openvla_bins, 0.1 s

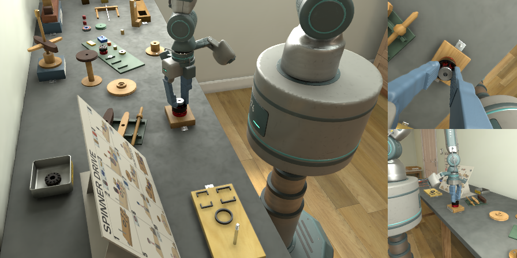R -34 -92 1110, -1 77 64, 83 -35 44, 27. Base. Camera 704, 2 -77 -64

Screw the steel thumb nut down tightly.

129 129 126 128 162 156 0 128 128 128
